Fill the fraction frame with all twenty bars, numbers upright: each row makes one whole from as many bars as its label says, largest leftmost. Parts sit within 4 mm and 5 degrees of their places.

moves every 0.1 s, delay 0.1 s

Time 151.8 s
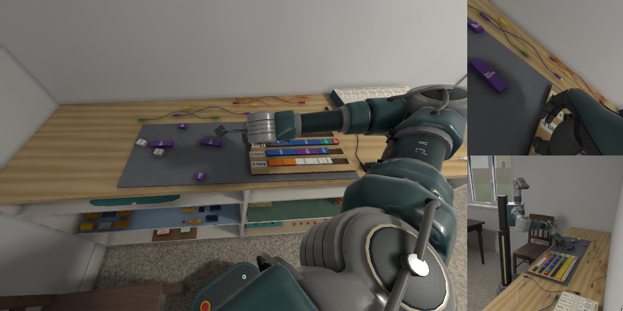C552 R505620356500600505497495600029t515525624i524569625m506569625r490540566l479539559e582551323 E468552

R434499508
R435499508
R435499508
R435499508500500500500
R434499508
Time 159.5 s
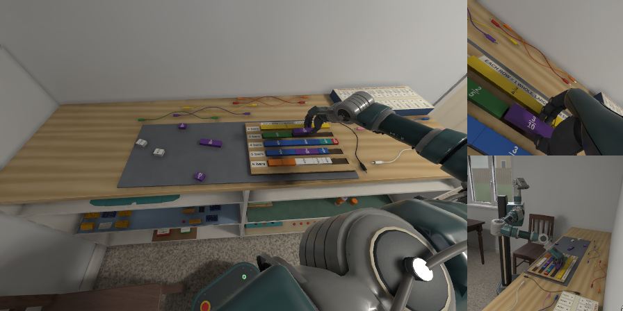C552 R577624379497600506495494600020t515529624i523564625m507565625r490543556l478542551e613560277 E468552

R499508499
R498506499
R497505499t502516495i499492498m499492497
R496504499t501506498i500498499m500498499
R495503499t500499500i500501500m500501500
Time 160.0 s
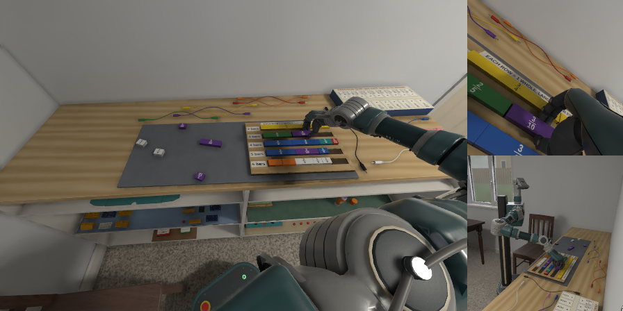C552 R577627379497600506495494600021t514529624i523564625m506564625r490543556l478542551e613560279 E468552

Ri500501500m500501500
Rt501498500i500502500m500502500
R498501500t502497500i500502500m500502500
R499499500t502496501i500503500m500503500
R499491500t503496501
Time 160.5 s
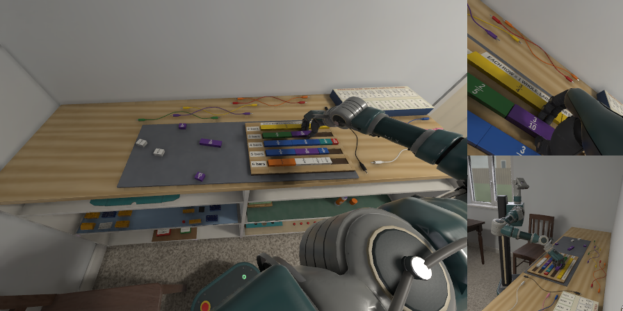C552 R576626379497600506495494600026t513526623i524568625m506568625r490543556l478542551e613559279 E468552

R499485499t502497501
R499487499t501499500r500499502l500499501
R500494499r500498504l500499503
Rt500501500r500499503l500499503
Rr500499506l501499506
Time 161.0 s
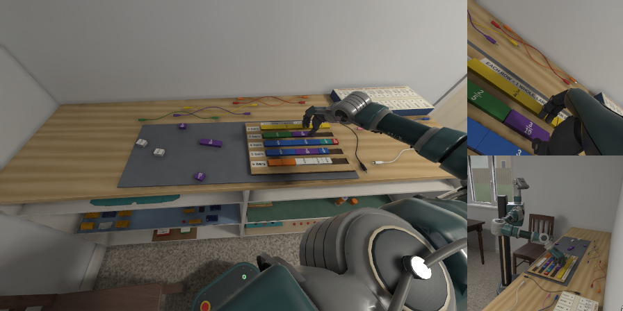C552 R576622379497600506495494600031t515523624i524569625m506569625r490541559l478541553e613559278 E468552

hold
Rr500499505l501499504
Rr500500502
Rr500500502
Rl500500501
